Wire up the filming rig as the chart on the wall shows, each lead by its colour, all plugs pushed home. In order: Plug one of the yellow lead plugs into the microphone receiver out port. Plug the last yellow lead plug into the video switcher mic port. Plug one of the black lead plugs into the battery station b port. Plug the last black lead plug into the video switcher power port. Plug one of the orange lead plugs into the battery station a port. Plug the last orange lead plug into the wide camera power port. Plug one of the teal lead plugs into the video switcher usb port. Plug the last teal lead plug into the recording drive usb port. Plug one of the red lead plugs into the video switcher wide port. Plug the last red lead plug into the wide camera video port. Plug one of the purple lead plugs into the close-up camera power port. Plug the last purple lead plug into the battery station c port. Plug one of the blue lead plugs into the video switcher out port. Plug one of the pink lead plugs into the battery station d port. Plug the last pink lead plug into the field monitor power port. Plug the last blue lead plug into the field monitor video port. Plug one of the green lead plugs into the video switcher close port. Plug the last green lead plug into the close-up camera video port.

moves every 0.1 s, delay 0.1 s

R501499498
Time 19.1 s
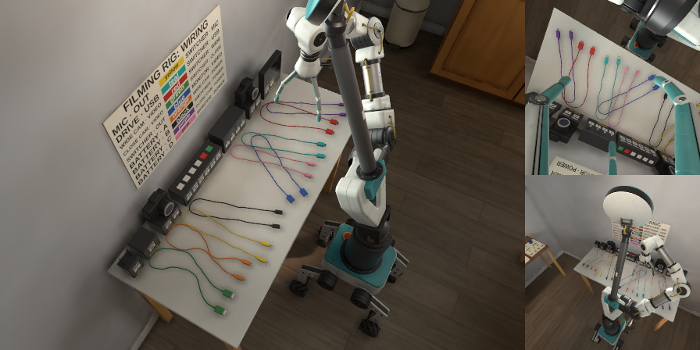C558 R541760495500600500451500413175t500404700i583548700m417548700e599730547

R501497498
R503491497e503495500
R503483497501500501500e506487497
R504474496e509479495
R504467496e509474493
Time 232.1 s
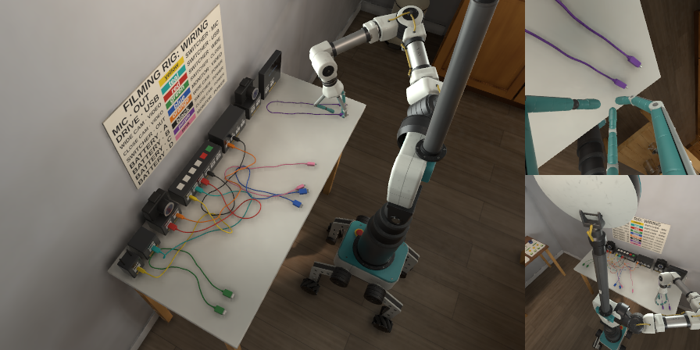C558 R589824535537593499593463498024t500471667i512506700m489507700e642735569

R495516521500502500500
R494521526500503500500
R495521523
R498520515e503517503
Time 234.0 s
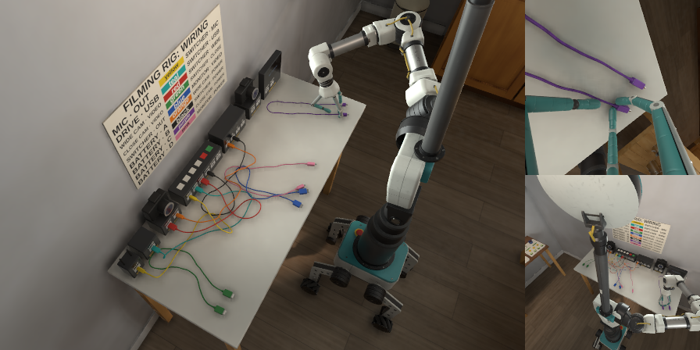C558 R588835544537593497593463495024t500471667i511507699m489507700e643741570

hold
Ri490494498m509494498
Ri491494498m515491496
Ri489493497
R500500499i486493495
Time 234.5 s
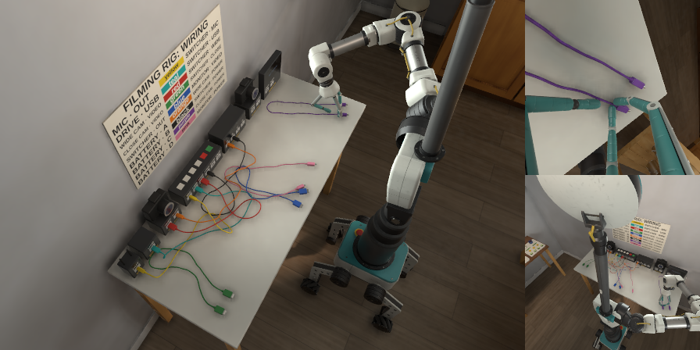C558 R588835544537593497593463495017t500471667i508503699m493502699e643741570

Ri482493494
Ri480494492
Ri478495491
Ri477496491
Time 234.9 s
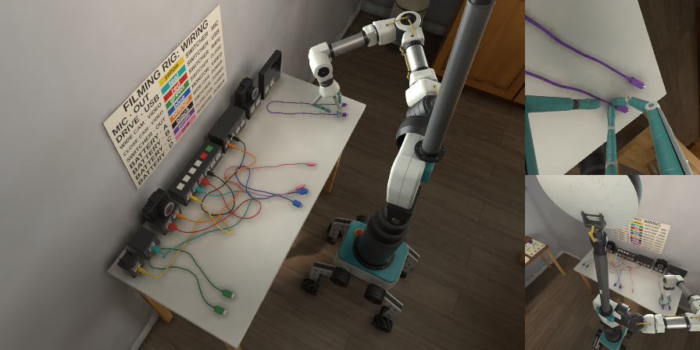C558 R588834544537593498593462495015t500471667i506501699m493501699e643741570

hold
hold
hold
hold
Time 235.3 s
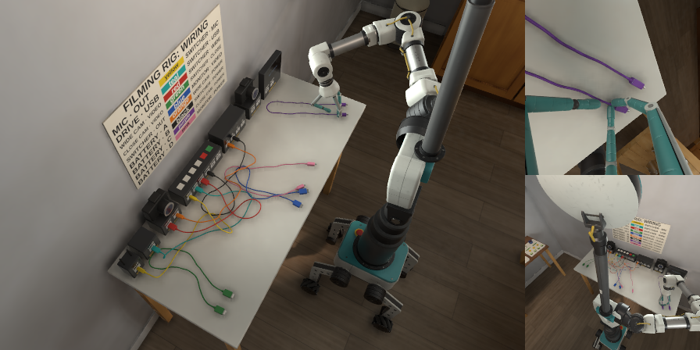C558 R588834544537593497593463495015t500471667i504501699m491501699e643741570

hold
Ri509505500m493504500
Ri510506499m490506500
Ri509505499m489506500
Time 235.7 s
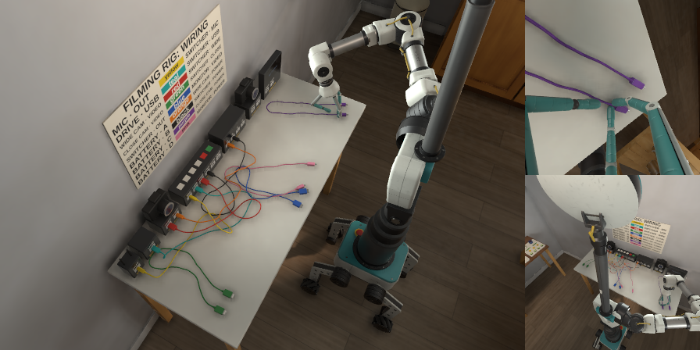C558 R588835544537593497593463495019t500471667i507503698m489503699e643741570

Ri504502500m490505501
Ri499499501m498500501
Ri497499501m506498500
Ri498499501m510497500
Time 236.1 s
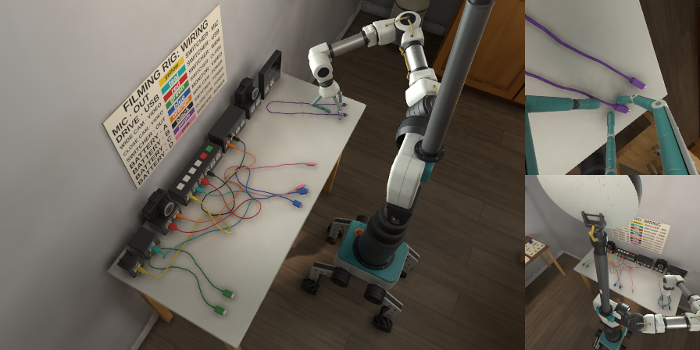C558 R588835544537593497593463495031t500471667i513506698m479508700e643741570

Ri499500501m515496499
Rm515496499
Ri499500500m513495498
Rm505495498
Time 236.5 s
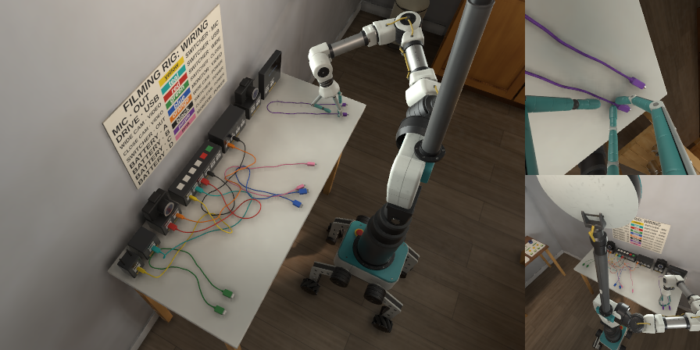C558 R588835544537593497593463495020t500471667i512506700m496505700e643741570

Ri497500499m497496498
Ri496500499m489497498
Ri495499499m486499499
Ri498499500m484503501
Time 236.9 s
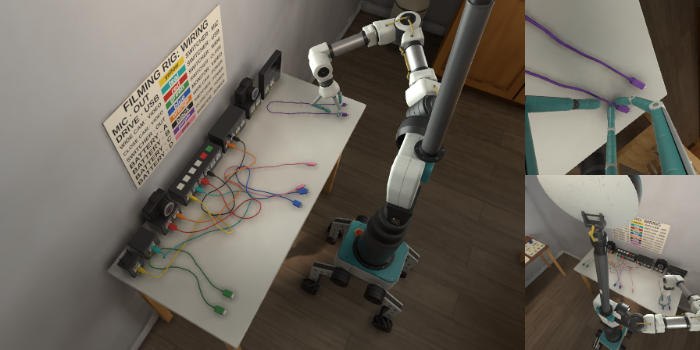C558 R588835544537593497593463495021t500471667i510506699m490501697e643741570

Ri501500500m487508503
Ri503500501m497509504
Ri505501501m507502502
Ri505501501m511497500
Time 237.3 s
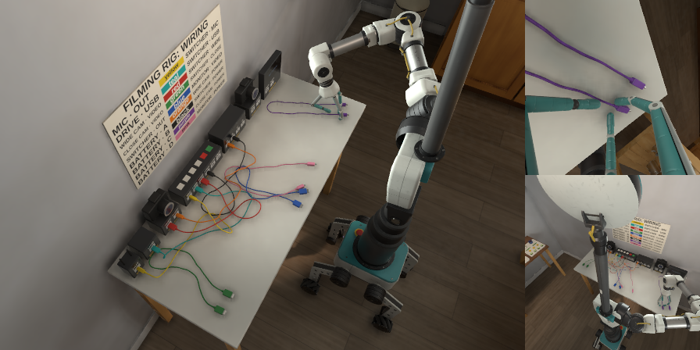C558 R588835544537593497593463495030t500471667i509506699m477510701e643741570

R500498499i506501502m508496499
Ri504500501m504498499
Ri502500501m502499499
Ri498499500
Ri495498499
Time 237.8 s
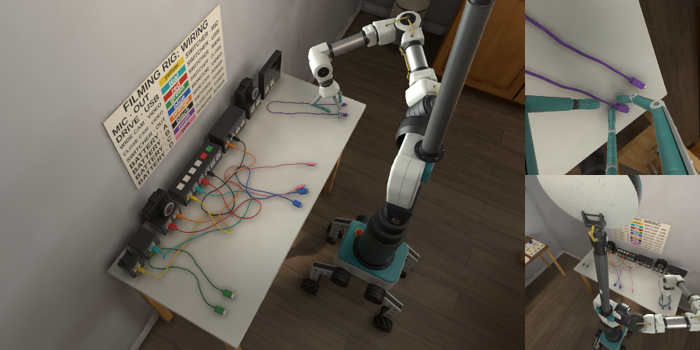C558 R588835544537593497593463495026t500471667i514507700m488506700e643741570

Ri492498498
Ri492498498m505499500
Ri492496498m509496498
Ri495497499
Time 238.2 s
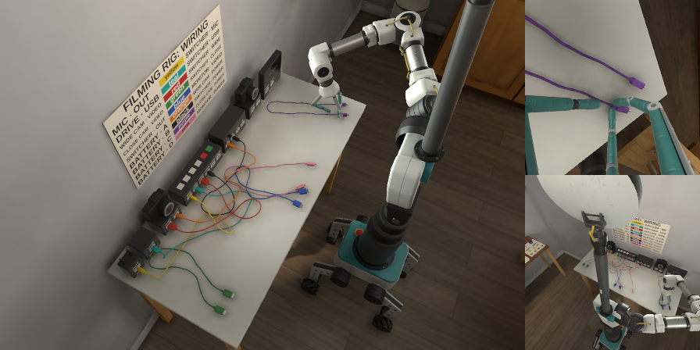C558 R588835544537593497593463495018t500471667i506504699m491505700e643741570

Ri493495498m513494496
Ri490495497m517493494
Ri487494496m519494494
Ri483495495m520495493
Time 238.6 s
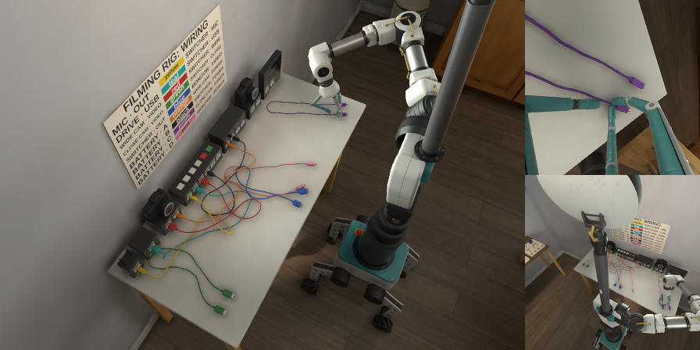C558 R588834544537593497593463495015t500471667i507501699m494502699e643741570

Ri480496493m522495491
Ri477498491m523497491
hold
hold
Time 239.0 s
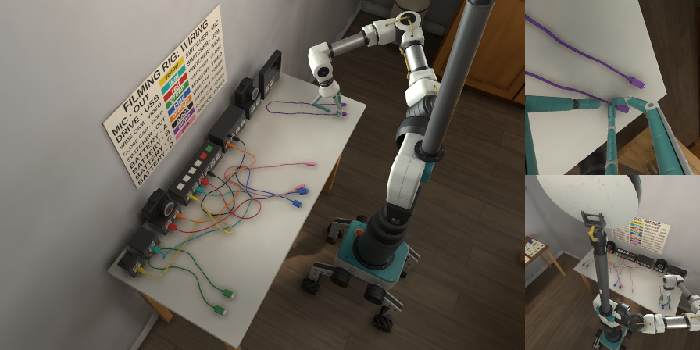C558 R588834544537593497593463495015t500471667i506501699m494502699e643741570

hold
R501499499
R501497499
R501495499
R500489500501499500500
R499484501501496500500
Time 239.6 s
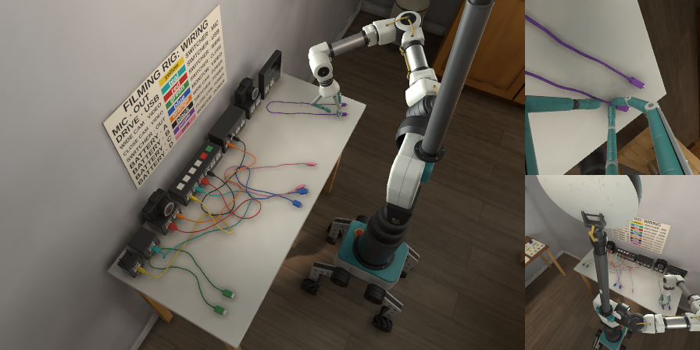C558 R588834544537593498593463495015t500471667i506501699m494502699e643741570

R495477506500488500500
R492474512500478500500
R488472519500464500500
R487473524501452500500e497485497
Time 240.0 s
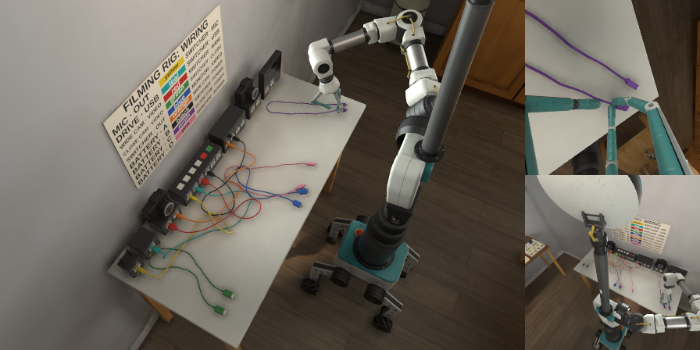C558 R587828547537593502593463504015t500471667i506501699m494502699e643739570

R487475528501442499500e504486498
R488478531501437499500e513489498
R489483534501434499500e524496499
R489488536501434499500
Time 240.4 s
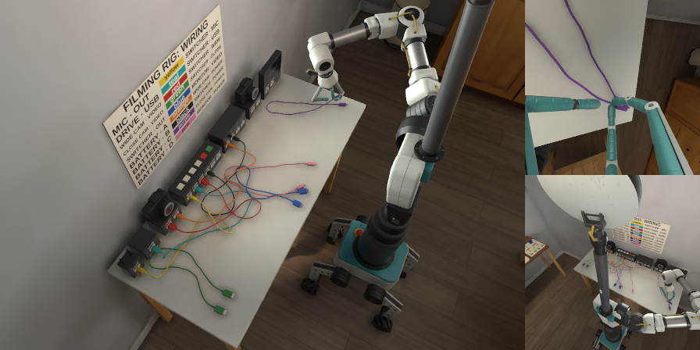C558 R582821557530593522575463554015t500471667i506501699m494502699e643735569

R491492536501433499500
R492495534501433500500
R491497529501435500500
R487498523501439500500
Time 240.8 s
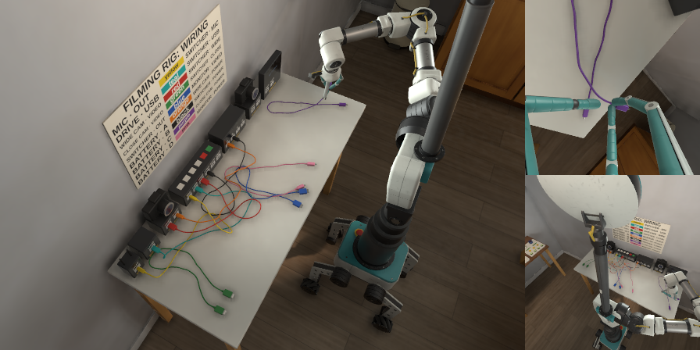C558 R577818571504593537512463592015t500471667i506501699m494502699e661740569

R479499509501446499500e531516496
R470499495501454499500e511506499
R458499481501463500500e486492502
R447500472500471500500e465483504
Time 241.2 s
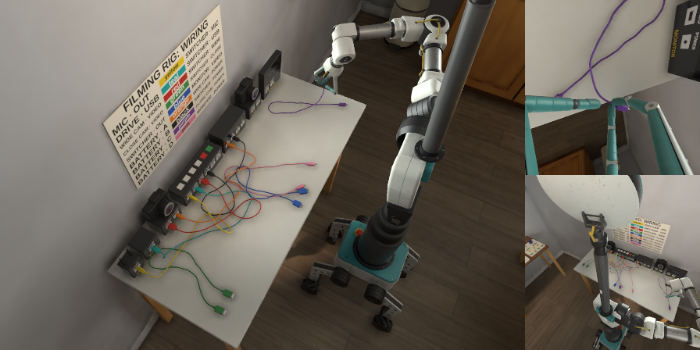C558 R570818574485593535463462585015t500471667i506502699m494501699e667743568

R441500465500476500500e451478504
R440500459500478500500e445479502
R442500455500479500500e444480499
R444500453500480501500e445485497
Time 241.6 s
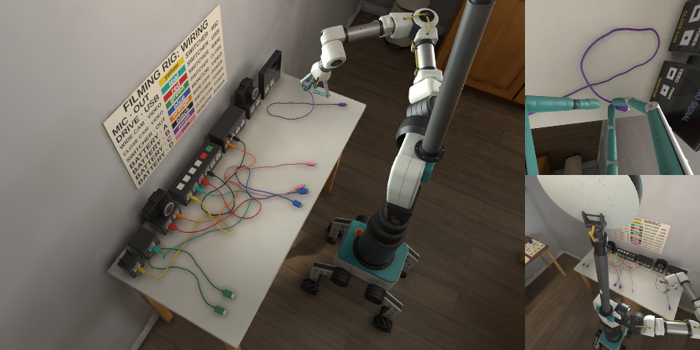C558 R552818565476593529439463570015t500471667i506502699m494501699e653736569

R446501452500480501500e448486495
R449502452499481501500
R453504458499483501500
R456506467500485501500
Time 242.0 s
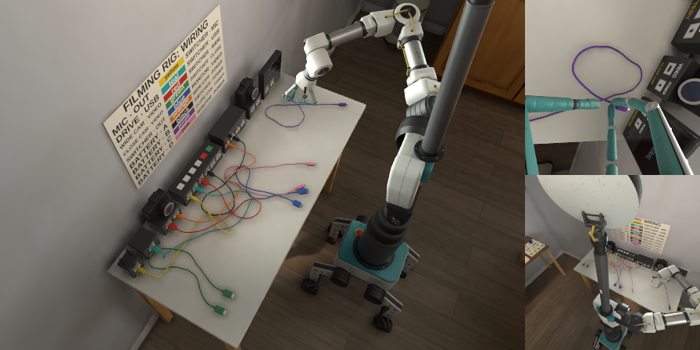C558 R532819548470593522424463553015t500471667i506502699m494501699e630730567

R461509481500489501500
R468510493
R477510501
R485508503
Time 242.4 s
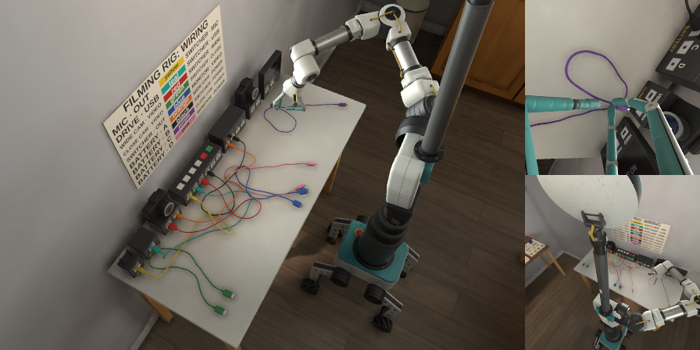C558 R520822542467593519418462544015t500471667i506502699m494501699e620731565

R492504502500499500500
hold
hold
R500499499500500501500
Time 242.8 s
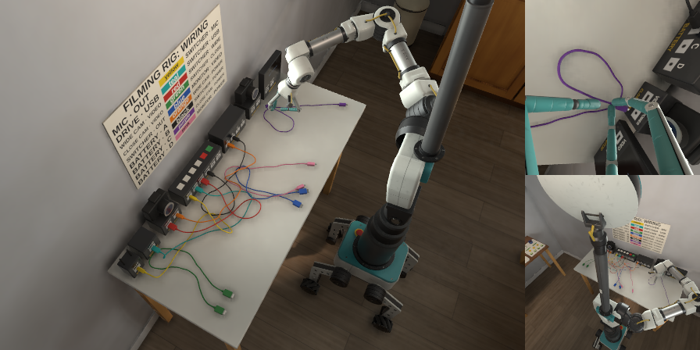C558 R517824543467593518418463544015t500471667i506502699m494501699e618732564

hold
hold
hold
R496499503
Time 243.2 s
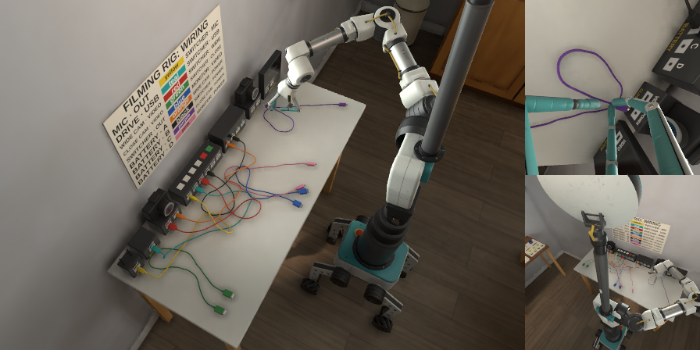C558 R516824543467593518418462544015t500471667i506502699m494501699e619732565

R492500506501499501500
R488501510501499502500
R487502510501498502500e497503500
R490502508501499502500
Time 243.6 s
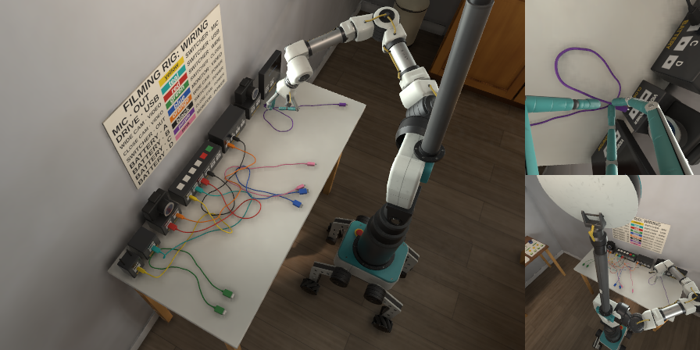C558 R514825545466592518418461543015t500471667i506502699m494501699e618733564

R493501506
R495500503
R496500502
R497500501
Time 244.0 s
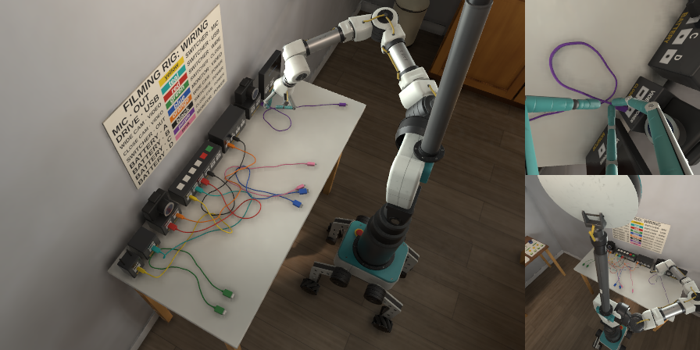C558 R511825547464592519419460542015t500471667i506502699m494501699e617733564

hold
R498499500
R498499500
R497499500
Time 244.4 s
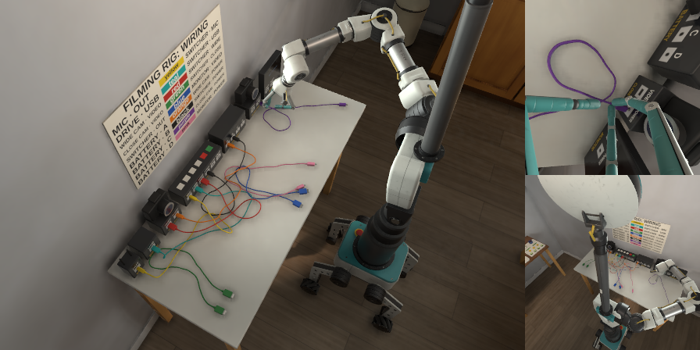C558 R510826548464591519419460542015t500471667i506502699m494501699e616733564

R497498500
R497498500
hold
hold
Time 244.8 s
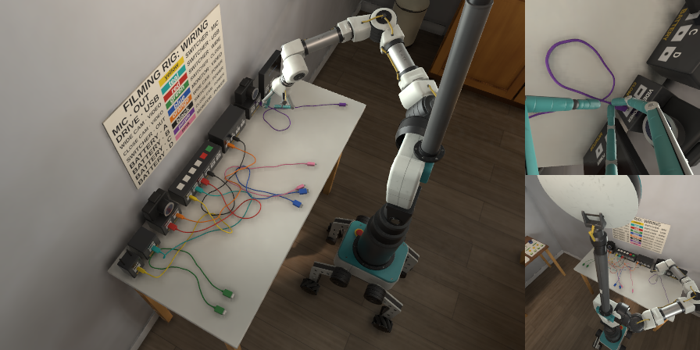C558 R510826548464592519419460542014t500471667i506501699m494500699e616733564

hold
R497498501
R495498502
R493498503
R492498503
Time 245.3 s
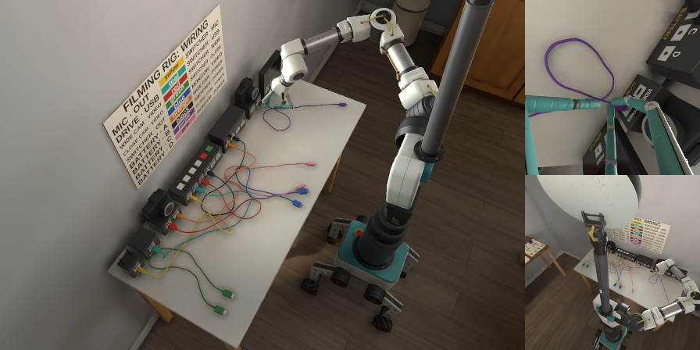C558 R509826548464592519418460542015t500471667i506499698m494498699e615734564

R492498503
R491498504
R491498504
R490497505
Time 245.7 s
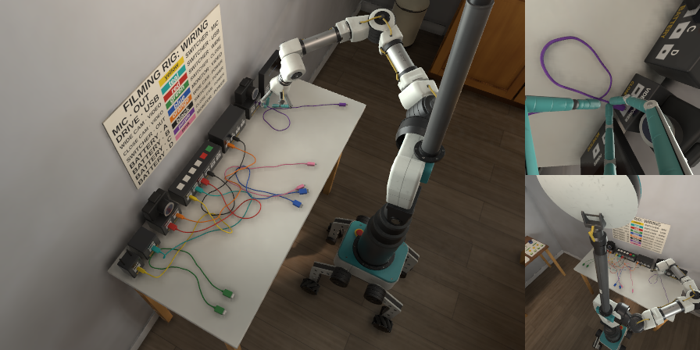C558 R507826549465592518418460542017t500471667i506495697m494494698e614734563

R489497505
R489497505
R490497505i495515501m504516501
R494498502i496516502m502517501
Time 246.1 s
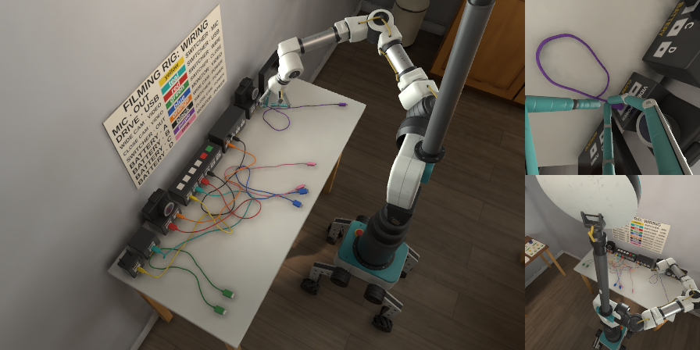C558 R505825550465592518418461542020t500471667i506492696m494491697e612734563

R499499500i498517503m500518502
R503500498i499518504m500519503
R507500496i500519505
R508501496i500519505m502518504
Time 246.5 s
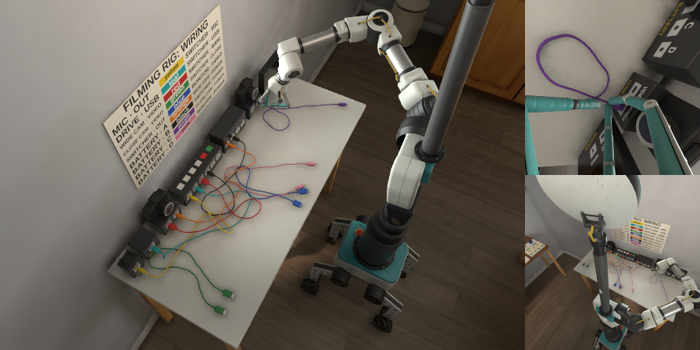C558 R507826549465592518418461542016t500471667i506497698m492497697e614734563

R506500496
R504500498
hold
hold
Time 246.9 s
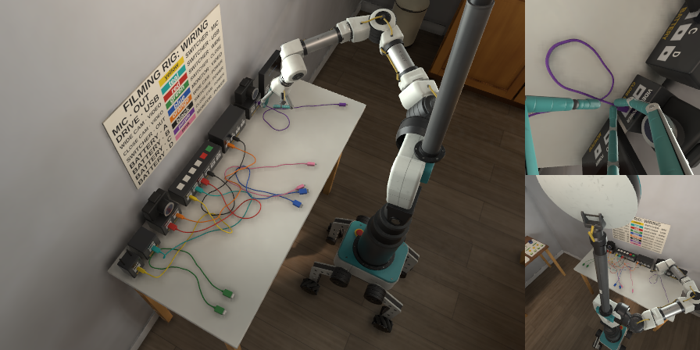C558 R509826548464592519418460542020t500471667i506507701m492507700e615734564

hold
hold
Ri504502500m500499500
Ri505503500
Ri506504500
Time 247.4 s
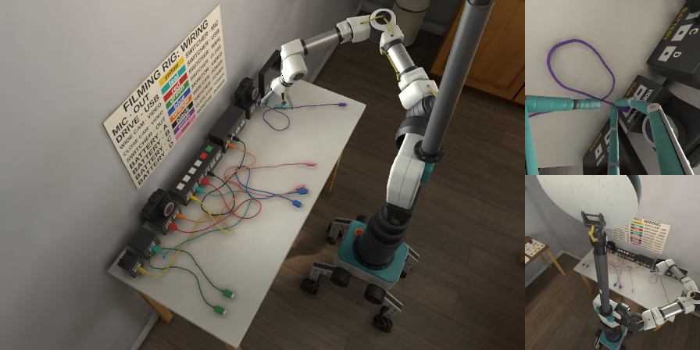C558 R509826548464592519419460542021t500471667i509508701m492507700e615734564

Ri505506501m500502500
Ri501505501m501505500
Ri497500501m501507501
Ri496497500m501508501
Ri495495499m501510501
